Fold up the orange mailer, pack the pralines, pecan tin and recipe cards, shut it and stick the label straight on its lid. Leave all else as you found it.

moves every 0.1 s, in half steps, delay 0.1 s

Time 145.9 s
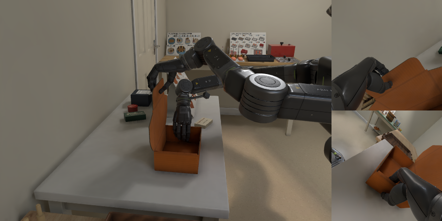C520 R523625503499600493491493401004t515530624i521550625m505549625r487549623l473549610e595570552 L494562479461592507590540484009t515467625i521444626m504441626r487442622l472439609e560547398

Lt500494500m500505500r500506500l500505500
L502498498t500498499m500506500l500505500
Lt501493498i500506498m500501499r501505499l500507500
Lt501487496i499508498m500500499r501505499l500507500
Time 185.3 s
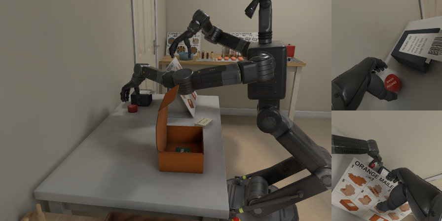C520 R523554615500600500401500516079t515500625i521594626m504594625r488594622l473591608e579531680 L453618608500600500578500437079t515500625i521406626m504407625r487405622l473411609e524571533

L501530496i500504500m500505500r500504500
L502522499500500500500t500497500i500504500m500505500r500504500l499499499
L504522499t500497500i500504500m500505500r500504500l499497498
L502516499t500497500i500504500m500505500r500504500l499497498
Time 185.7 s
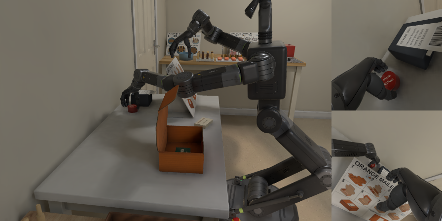C520 R523554615500600500401500516079t515500625i521594626m504594625r488594622l473591608e579531680 L453624607500600500578500437069t515496625i521412626m504413625r487410622l473418611e524574533

Lt500497500i500504500m500505500r500504500l499492498
Lt500496500i500504500m500505500r500505500
Li500504500m500505500r500505500
Lt500496500i500504500m500505500r500505500
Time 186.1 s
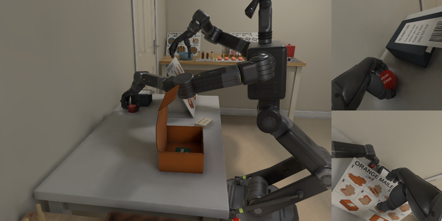C520 R523554615500600500401500516079t515500625i521594626m504594625r488594622l473591608e579531680 L453626607500600500578500437059t515493625i521416626m504420626r487415622l473411609e525575534

Lt500496500i501505500m500506500r500505500
Lt500501500i501505500m500500499r500505500
Li500505500r500505500
Li500505500r500505500
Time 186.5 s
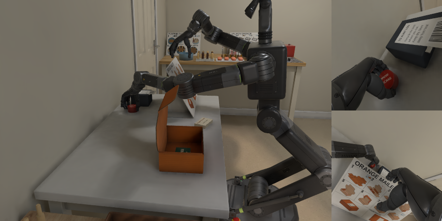C520 R523554615500600500401500516079t515500625i521594626m504594625r488594622l473591608e579531680 L453626607500600500578500437056t516493625i521422626m504422625r487421622l472410609e525575534

Lt500495500i500502500m500503500r500506500
Lt500485499i500504499m500505500
Lt501477498i499508499m500506500
Li499509498m500506499l500501500
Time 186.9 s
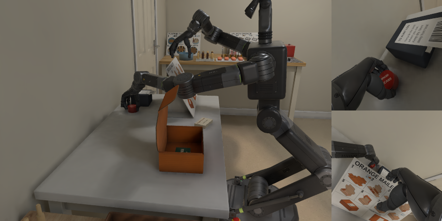C520 R523554615500600500401500516079t515500625i521594626m504594625r488594622l473591608e579531680 L453626607500600500578500437053t515491625i521423625m504422625r487428622l472410609e525575534

L504490499t501479497i499512498m500509498r500502500
L502478499i500513498
L502460499l500501500e494474500
L503442501l500502501e493466498
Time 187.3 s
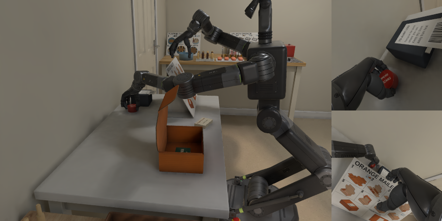C520 R523554615500600500401500516079t515500625i521594626m504594625r488594622l473591608e579531680 L453624607500600500578500437052t516490624i521422625m503422625r487429622l473411609e524573533

L504444499
L504466499
L502488499l500499500
hold
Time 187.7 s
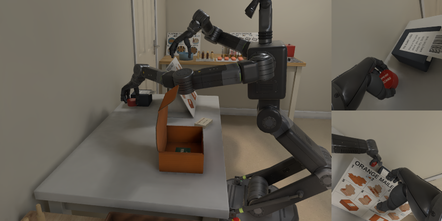C520 R523554615500600500401500516079t515500625i521594626m504594625r488594622l473591608e580531680 L453616607500600500578500437052t516490624i521423625m503422625r488430622l473413610e523569532

hold
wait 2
R504496499
hold
hold
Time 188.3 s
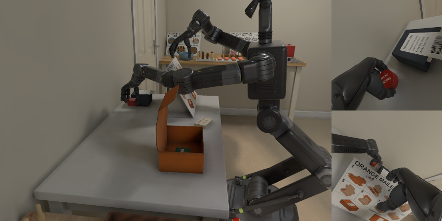C520 R523553615500600500401500516079t515500625i521594626m504594625r488594622l473591608e580531680 L453616607500600500578500437052t516490624i521423625m503422625r488430622l473412610e523569532

hold
R505498540 L509456490499512498500
R506498582 L516414486499524498500
R509496615 L528382489500528500500
R510498617 L541386503500524500500
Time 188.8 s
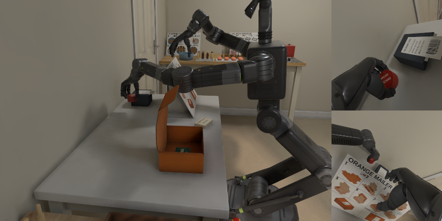C520 R524553628500600500401500516079t515500625i521594626m504594625r488594622l473591608e586534688 L455604605501600500570499428052t516490624i521423625m503422625r488430622l473412610e522565529

R507498616 L548392511499518498500
R507498614 L552394516499514498500e497450497
R506498612e565520548 L554396518
R506496612e565518544 L557396519
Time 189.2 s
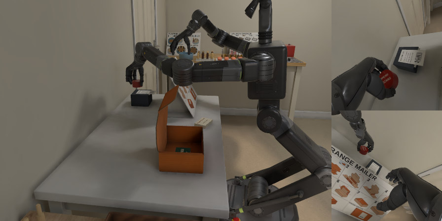C520 R525553650500600500401500516079t515500625i521594626m504594625r488594622l473591608e598539698 L464584608501600499562499422052t516490624i521423625m503422625r488430622l473412610e522556527

R508496611e563516538 L559398520500498500500
R508498605 L561400519500494500500
R505498570 L561398519500488500500
R503498528 L561400518500482500500
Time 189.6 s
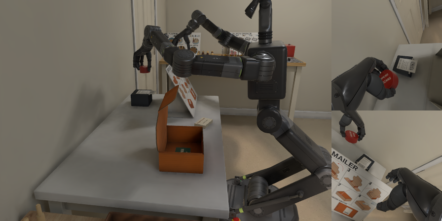C520 R527553669500600500401500516079t515500625i521594626m504594625r488594622l473591608e609542704 L476565612500600499565499424052t516490624i521423625m503422625r488430622l473412610e522546528

L562400515500478500500
L561400511500472500500
L560398509500468500500e519426525
L556408509500466500500
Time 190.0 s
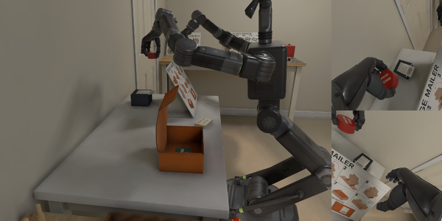C520 R527553670500600500401500516079t515500625i521594626m504594625r488594622l473591608e609542704 L487546615500600500578499437052t516490624i521423625m503422625r488430622l473412610e525534532

L539438504500476500500t500479498m501510498l500498499
L519472500
L503494495500498500500
hold
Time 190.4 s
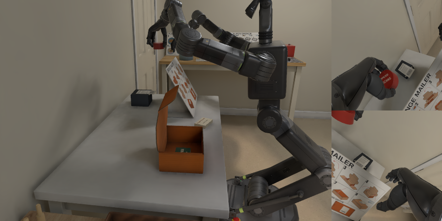C520 R527553670500600500401500516079t515500625i521594626m504594625r488594622l473591608e609542704 L492538616500600499584499446052t515490625i521423625m504423626r488430622l473413610e527528534

hold
hold
hold
R501496497 L503498497
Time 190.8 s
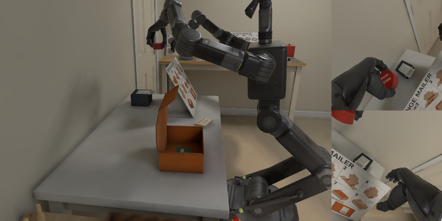C520 R527553670500600500401500516079t515500625i521594626m504594625r488594622l473591608e609542704 L492538616500600500584500445052t515490625i521423625m504423626r488430622l473414610e527528534

R501496496
hold
hold
hold
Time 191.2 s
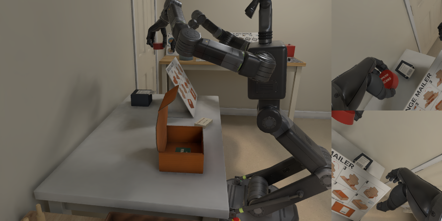C520 R526553670500600500401500516079t515500625i521594626m504594625r488594622l473591608e609542704 L492539616500600500584500445052t515490625i521423625m504423626r488430622l473414610e527528534

hold
B498504501
B495512504
B491521506
B487530509
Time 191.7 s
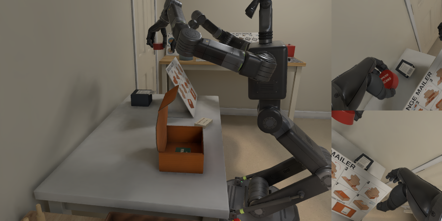C520 R526554665500600499401500515079t515500625i521594626m504594625r488594622l473591608e608542699 L492539611500600499584499446052t515490625i521423625m504423626r488430622l473413610e527528528

Lt502478497m500509497 B483538511
B480545513
B477551515
B474557517
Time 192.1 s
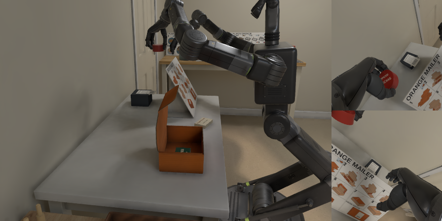C520 R525553641500600500401500511079t515500625i521594626m504594625r488594622l473591608e605542679 L493539586500600500586499449052t516490624i521423625m504423625r488430622l473413610e531528505

B472561519
B471564519
B470566520
B469567520
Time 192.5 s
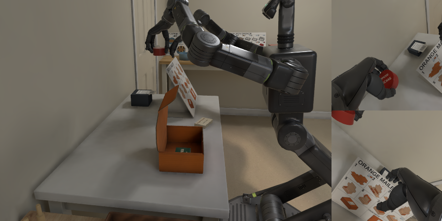C520 R524553606500600500400500506079t515500625i521594626m504594625r488594622l473591608e602542649 L495538549500600500589500454052t516490624i521423625m504423625r488430622l473413610e538528471

B470566520
B470565519
L502498498 B472562519
B473559518
